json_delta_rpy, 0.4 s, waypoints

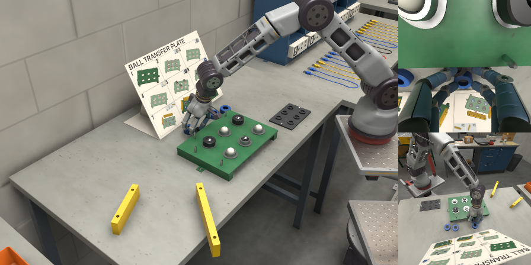R 976 39 33, 22 -16 -96, 60 80 0, 25, tips 18 -20 147, 18 21 147, -18 21 147, -18 -21 147. Base. Camera 926 1269 892, 2 -81 -58, -100 -3 1

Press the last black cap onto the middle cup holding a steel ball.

{"arm": {"position": {"x": -11.7, "y": -59.6, "z": -0.3}, "thumb": {"thumb_x": 0.0, "thumb_y": -0.2, "thumb_z": 0.1}, "index": {"index_x": 0.0, "index_y": 0.9, "index_z": -0.4}, "middle": {"middle_x": 0.0, "middle_y": 0.9, "middle_z": -0.3}, "ring": {"ring_x": 0.0, "ring_y": 0.2, "ring_z": 0.2}}, "base": {"forward": 0.1, "left": 0.1, "turn_left": 0.0}}
